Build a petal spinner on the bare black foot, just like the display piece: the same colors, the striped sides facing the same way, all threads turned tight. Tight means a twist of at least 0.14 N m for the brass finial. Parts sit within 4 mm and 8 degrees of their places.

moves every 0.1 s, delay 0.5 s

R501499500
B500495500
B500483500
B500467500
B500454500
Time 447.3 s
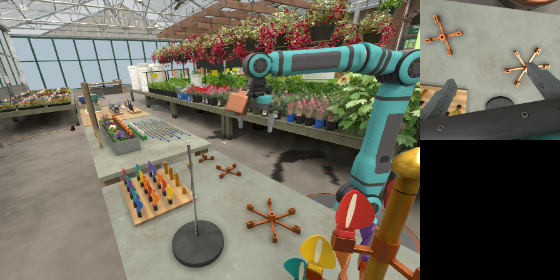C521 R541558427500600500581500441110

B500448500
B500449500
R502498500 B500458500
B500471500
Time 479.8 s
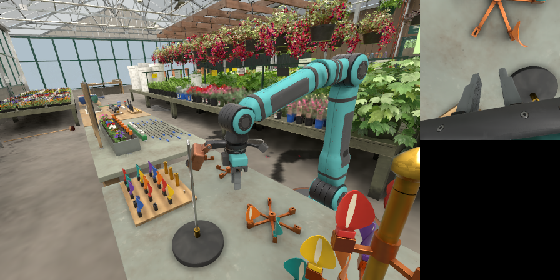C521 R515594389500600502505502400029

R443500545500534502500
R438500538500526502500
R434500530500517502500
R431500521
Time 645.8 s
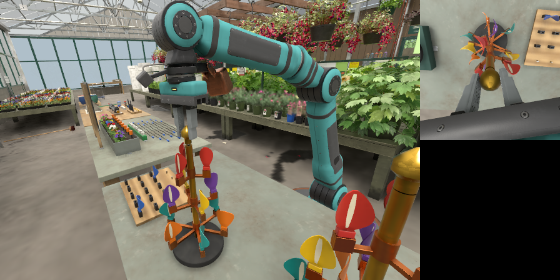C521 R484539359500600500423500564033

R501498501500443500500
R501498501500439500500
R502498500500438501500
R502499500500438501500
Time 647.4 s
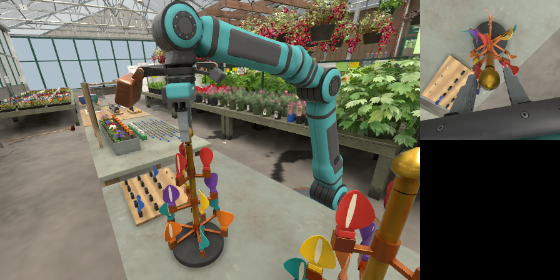C521 R484539359500600501505501400041

R502499500500439500500
R501499501500439500500
R501498500500439500500
R501498500500439499500
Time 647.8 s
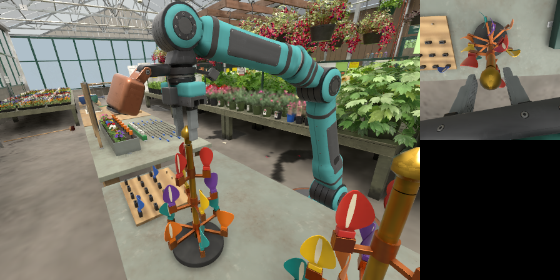C521 R484539359500600500577500436041

R502498500501439499500
R502499500501439500500
R502499500500438500500
R502499501500438500500
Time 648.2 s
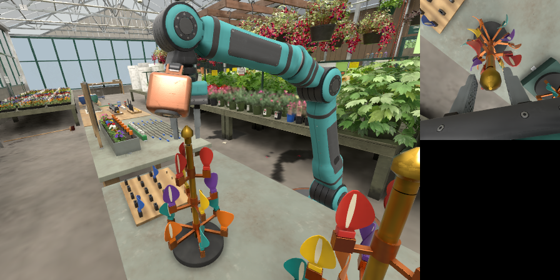C521 R484539359499600500599501512041

R501499501501439500500
R501498500501455500500
hold
R502499500500494500500
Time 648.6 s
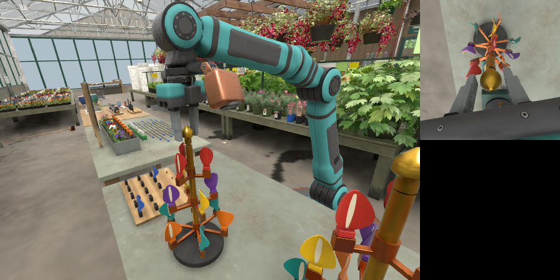C521 R484539359500600500559500581041

R502499500
hold
R501498500500501500460
R501499500500500500460
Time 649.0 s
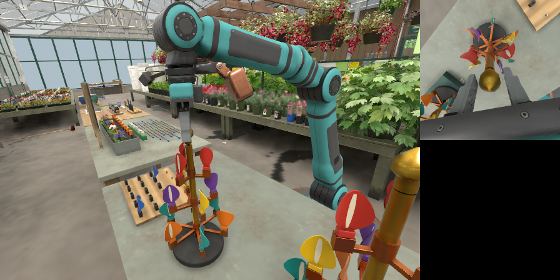C521 R484539359499600500487500599041

R502499500500500500462
hold
R502499500500507500500
R502499501500527500500
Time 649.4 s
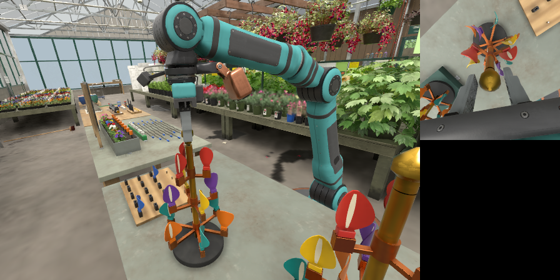C521 R484539359500600500481500598041

R502499501500548500500
R502499500500559500500
R502499500500561500500
R502499500500561500500
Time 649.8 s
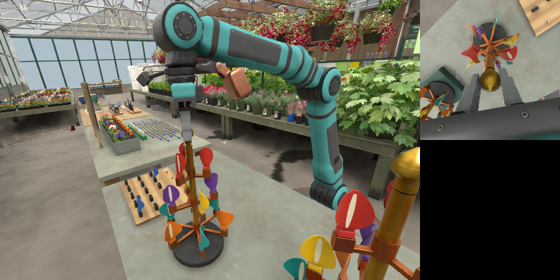C521 R484539359500600500481500598030

R501499500500562500500
R501499499499562500500
R501499499499561500500
R501498499499561500500
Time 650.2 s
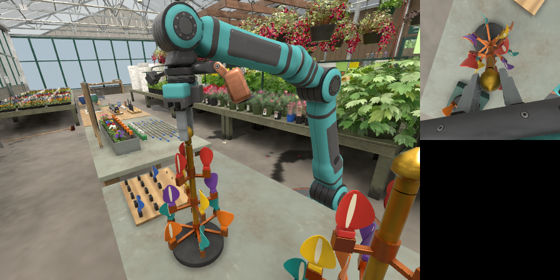C521 R484539359500600500533500595030

R501498499499561500500
R500498499499562501500
R500498499500562501500
R500498499500562501500
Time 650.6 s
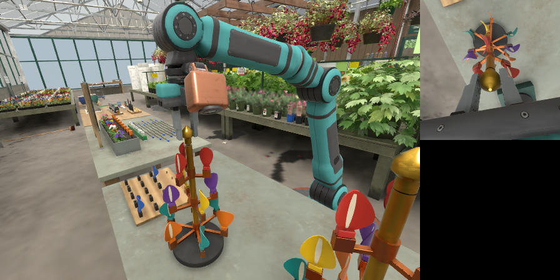C521 R484539359500600500591500540030

R500498499500561501500
R500498500500561501500
R500498500500561501500
R500498500500562501500
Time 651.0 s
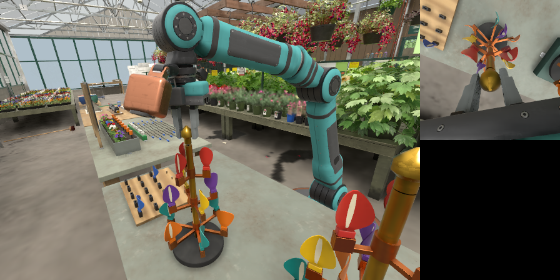C521 R484539359500600500592500461030

R500498500500562501500
R500498500500561501500
R499498500500561501500
R499498501500561501500
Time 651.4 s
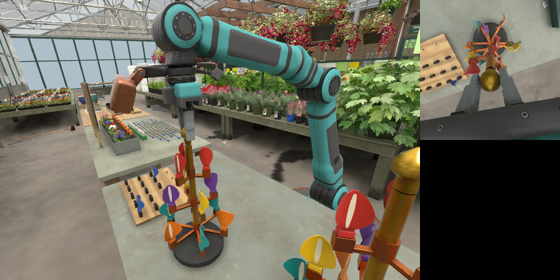C521 R484539359501600500534500406030

R499498501500562501500
R500498501501562501500
R500498501501562501500
R500498501500561500500
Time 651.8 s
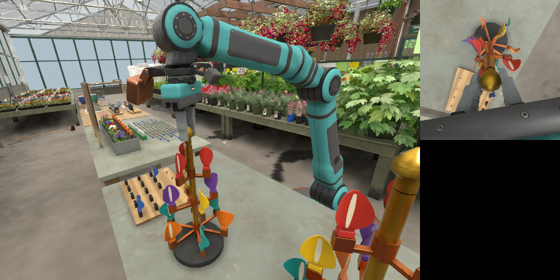C521 R485539359501600500455500411030

R500498502500561500500
R500498502500559500500
R501498502500541500500
R501498501500519500512
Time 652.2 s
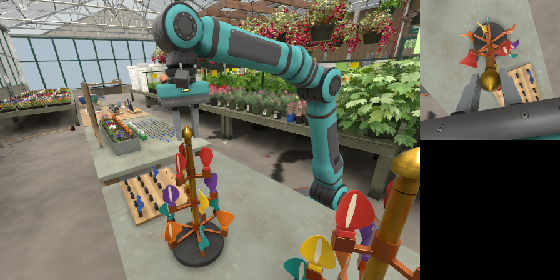C521 R484539359500600500404500473030

hold
hold
hold
R502498500500497500500
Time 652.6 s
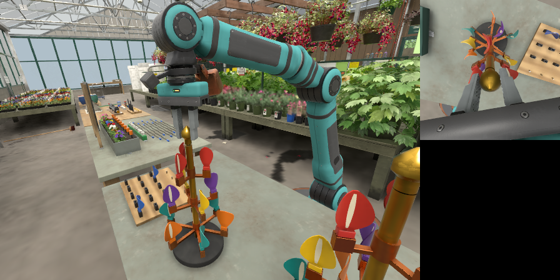C521 R484539359500600500414500551030

R502498500500479500500
R501498501500458501500
R501499500500443501500
R502499500500439500500
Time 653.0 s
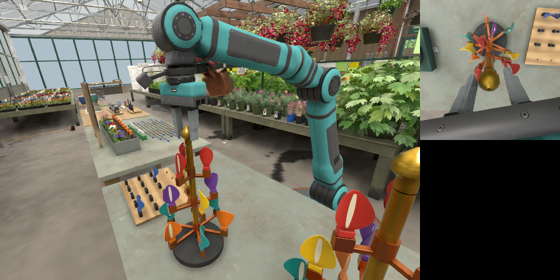C521 R484539359500600500424500565042

R502499500501438500500
R501499500501438501500
R502498500500438501500
R502498500500439500500
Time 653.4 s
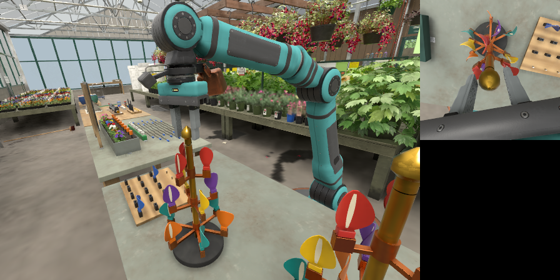C521 R484539359500600500410500543042

R502498501500439500500
R501499501500439500500
R502499501500438501500
R502499500499438501500
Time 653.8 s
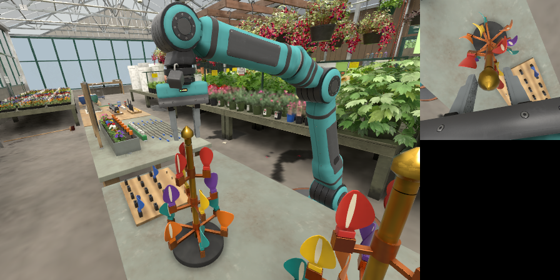C521 R484539359500600500407500463042

R502498500499438500500
R501498500500439500500
R501499500500439500500
R502499500500439500500
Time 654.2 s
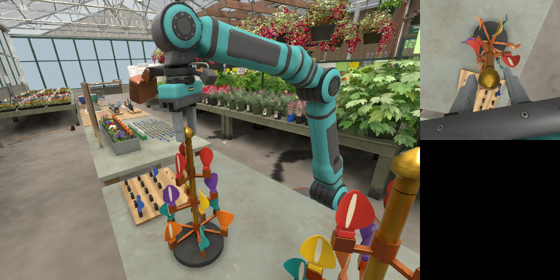C521 R484539359501600501463501407042

R502499501500439500500
R501499501500438500500
R501498500500438500500
R501498500500438500500
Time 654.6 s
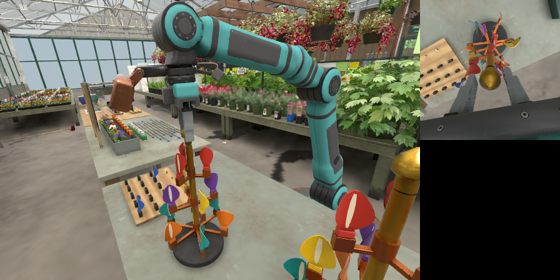C521 R484539359500600500543500410042

R502498500500439499500
R502499501500439499500
R501499500500439499500
R501499500500439500500
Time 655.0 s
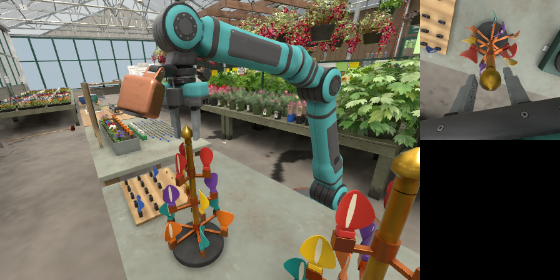C521 R484540359500600501595501470042

R502499500500438500500
R502499500501438500500
R502498500501439500500
R501498500501453500500
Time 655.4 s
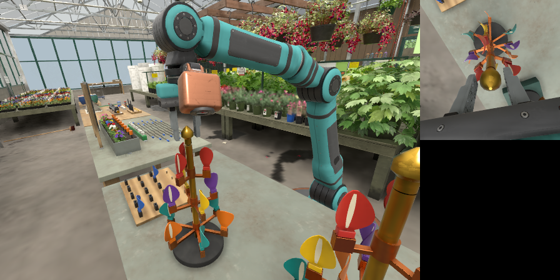C521 R484539359500600500587500550042

R501498500500475500500
hold
R502499500
hold
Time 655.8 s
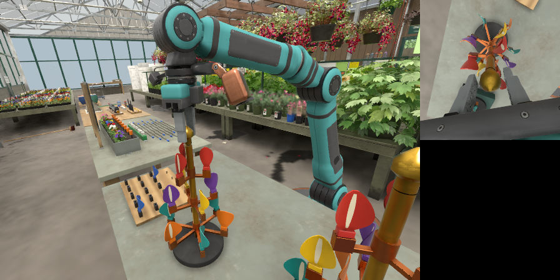C521 R484540359500600500522500597042

R502499501500500500460
R502498501500500500460
R502498500500500500460
hold
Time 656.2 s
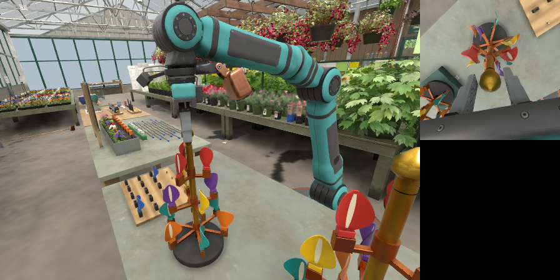C521 R484540359500600500480500598042

R501499500
R501499500500500500470
R501499500500505500500
R501499500500525500500
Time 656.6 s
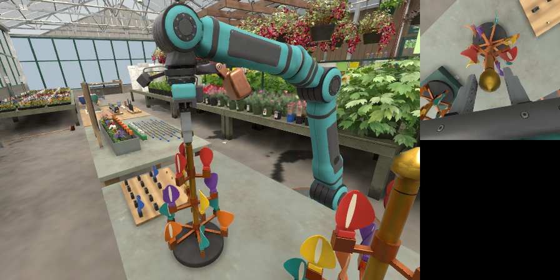C521 R484540359500600500480500598042

R501499500500546500500
R501499500500559500500
R501499500500562500500
R501499500500562500500
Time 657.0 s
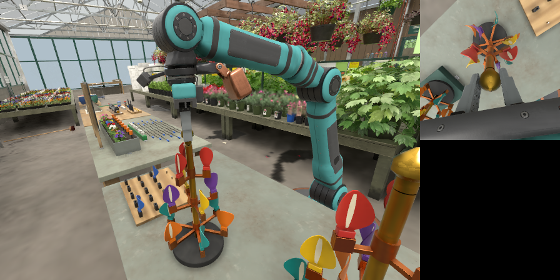C521 R484540359500600500481500598030

R501499500500562500500
R501499500500562500500
R501499500500562500500
R501499500500562500500
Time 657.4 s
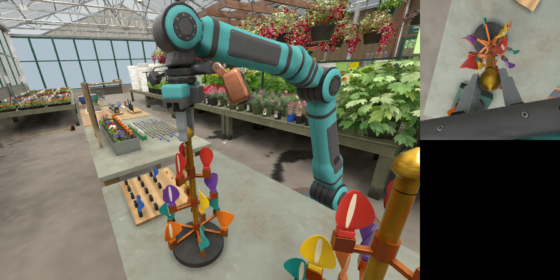C521 R484540359500600500539500592030

R501499500500562500500
R500499500500562501500
R500498500500562501500
R500498499500562501500
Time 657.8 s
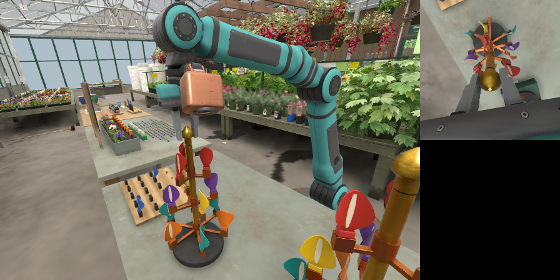C521 R484540359500600500594500534030

R500498500500562501500
R500498500500562501500
R500498500500562501500
R500498500500562501500
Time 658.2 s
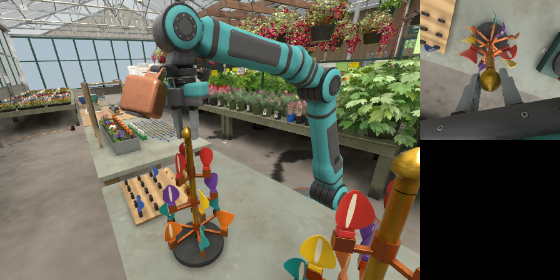C521 R484540359500600500589500454030

R500498500500562501500
R500498500500562501500
R500498500500562501500
R500498500500562501500
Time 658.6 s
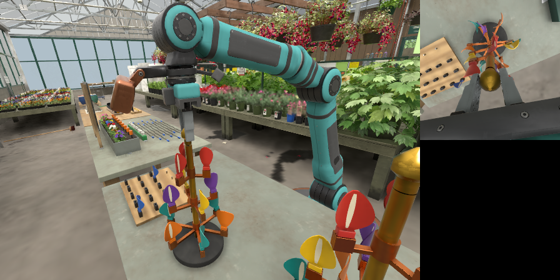C521 R484540359501600500527500404030

R500498501500563501500
R500498501500563501500
R500498501500562500500
R500498501500562500500
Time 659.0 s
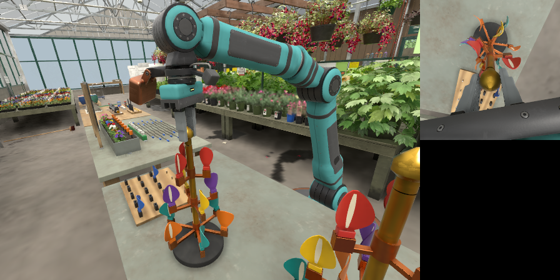C521 R484540359501600500448500415030

R500498501501562500500
R500498501500561500500
R501498501500543500500
R501498501500521500512
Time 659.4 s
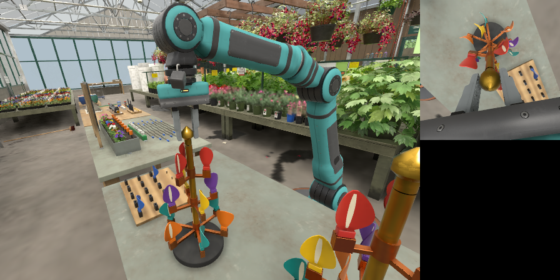C521 R484540359500600500402500481030

hold
hold
hold
R502498500500499501500
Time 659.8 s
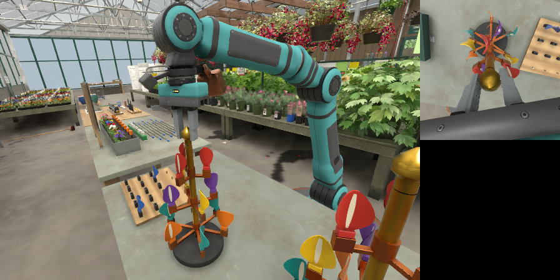C521 R484540359500600500418500557030

R501498500500482501500
R502498500500460500500
R501499500501443500500
R501499500501438500500
R502499500500438500500
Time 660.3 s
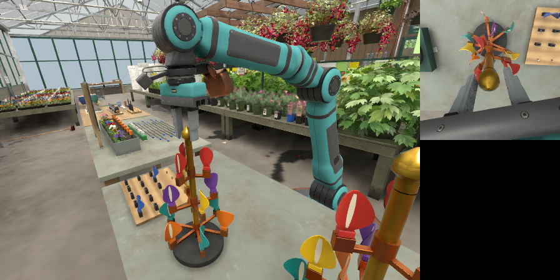C521 R484540359500600500424500565042

R502499500500438500500
R502499500500438501500
R502498500500438501500
R502498500500439501500
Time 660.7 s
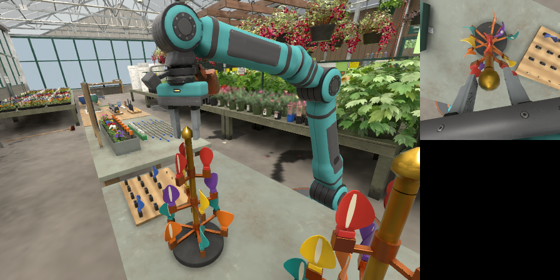C521 R484540359500600500404500527042

R501498501500439500500
R501499501500438500500
R501499501500438500500
R502499500500438500500
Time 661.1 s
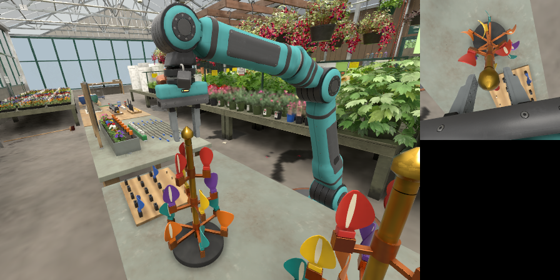C521 R484540359500600500415500447042

R502498500499439500500
R502499500499439500500
R501499501499438500500
R502499500500438500500
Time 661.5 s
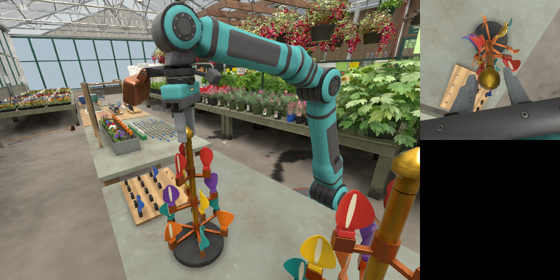C521 R484540359500600501481501402042

R501498500500438500500
R502498500500439500500
R501498501500439500500
R502499501500438500500
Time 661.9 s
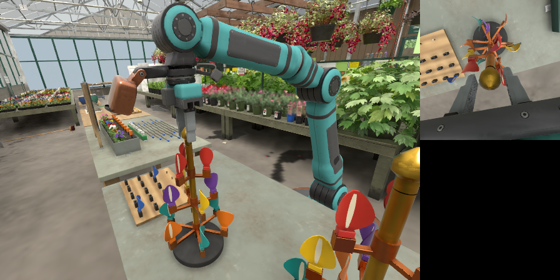C521 R484540359500600500559500419042

R501499500500438500500
R502499500500438499500
R502498500500439499500
R502498500500438500500
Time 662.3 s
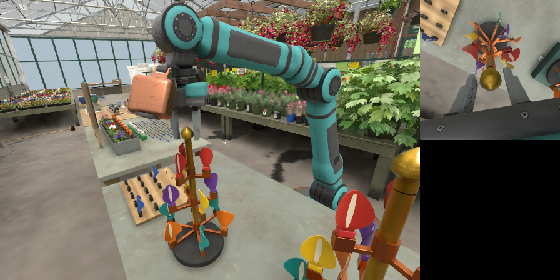C521 R484540359500600500599500489042

R501498500500438500500
R501499500501438500500
R501499500501451500500
R502499500501473500500
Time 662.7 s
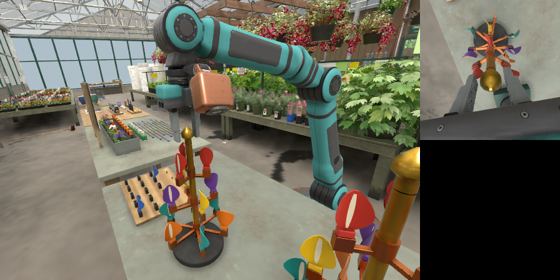C521 R484540359499600500576500565042

hold
hold
hold
R501498500500500500460
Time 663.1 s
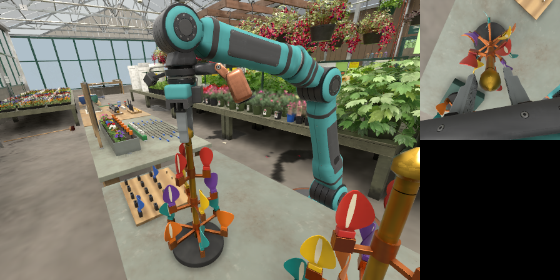C521 R484540359500600500503500600042

R501498500500500500460
R502499500500500500470
hold
R502499500500512500500
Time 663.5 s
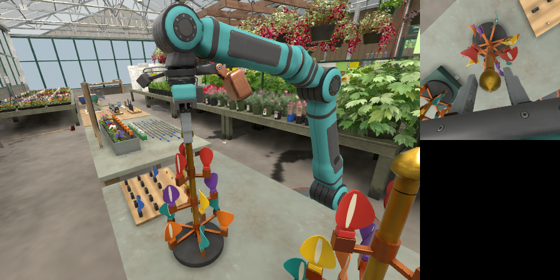C521 R484540359500600500479500598042

R502499500500534500500
R501499500500553500500
R501499500499561500500
R501499500499562501500
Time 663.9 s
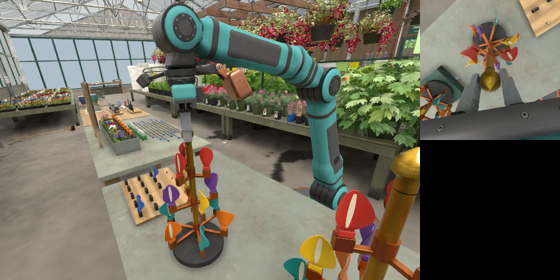C521 R484540359500600500479500598030

R501499500500562501500
R501498500499562501500
R501498499499562501500
R501498499500562501500
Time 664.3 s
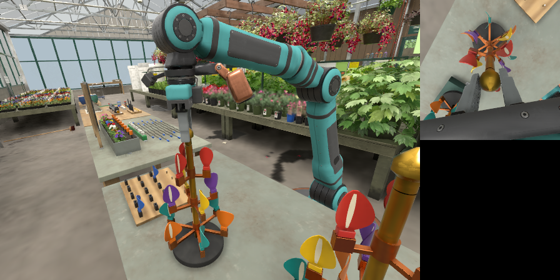C521 R484540359500600501517499599029

R501498499500562501500
R501498499500562501500
R500498499500561501500
R500498499500561501500
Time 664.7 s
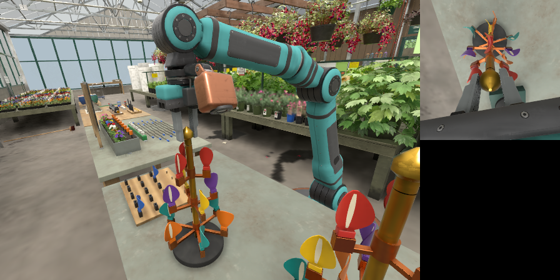C521 R484540359500600500584499554029

R500498500500562501500
R500498500500562501500
R500498500500562501500
R500498500500562501500
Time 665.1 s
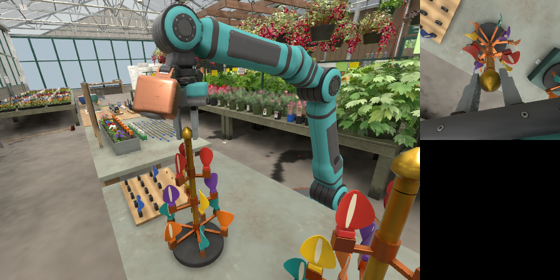C521 R484540359501600500597499475029

R500498500501562501500
R500498500501562501500
R500498500501562501500
R500498501501562501500
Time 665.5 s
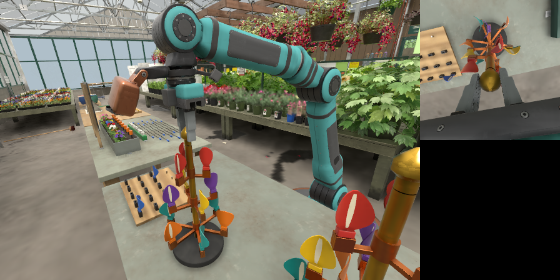C521 R484540359501600500547499412029

R500498501501562500500
R500498501501562500500
R500498501501562500500
R500498501500562500500
